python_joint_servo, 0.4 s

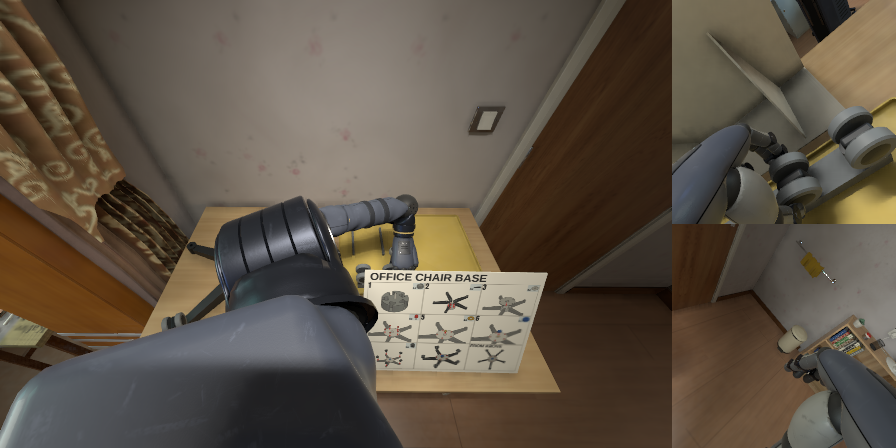R joints -3 124 18 122 101 -55 45, 463 -311 532, 0 0 -100, 100 0 0, 96, tips 15 -12 123, 21 106 124, 4 106 125, -13 107 122, -28 104 102. L joints 11 46 -11 70 81 -96 -117, 383 415 68, 0 0 -100, 33 95 0, 40, tips 15 -19 124, 23 -74 125, 6 -74 125, -10 -40 63, -21 -39 57. Torso joints 860. Base. Head 72 48. Camera 75 75 770, 21 63 -74, 95 -32 0
right.servo_j([-0.046, 2.163, 0.318, 2.121, 1.760, -0.963, 0.789])
right.gripper.move(0.096)
right.move_thumb(0.015, -0.012, 0.123)
right.move_index(0.021, 0.106, 0.124)
right.move_middle(0.004, 0.106, 0.125)
right.move_ring(-0.013, 0.107, 0.122)
right.move_little(-0.028, 0.104, 0.102)
left.servo_j([0.185, 0.801, -0.199, 1.228, 1.411, -1.671, -2.047])
left.gripper.move(0.040)
left.move_thumb(0.015, -0.019, 0.124)
left.move_index(0.023, -0.074, 0.125)
left.move_middle(0.006, -0.074, 0.125)
left.move_ring(-0.010, -0.040, 0.063)
left.move_little(-0.021, -0.039, 0.057)
torso.move(0.860)
base.move(0.000, 0.000, 0.000)
head.move(1.250, 0.838)

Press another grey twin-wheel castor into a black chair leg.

right.servo_j([-0.043, 2.165, 0.319, 2.125, 1.760, -0.964, 0.792])
left.servo_j([0.058, 0.896, -0.041, 1.342, 1.516, -1.661, -1.898])
left.gripper.move(0.025)
left.move_thumb(0.019, -0.060, 0.109)
left.move_index(0.021, -0.051, 0.119)
left.move_middle(0.005, -0.052, 0.118)
left.move_ring(-0.010, -0.040, 0.059)
left.move_little(-0.020, -0.039, 0.054)
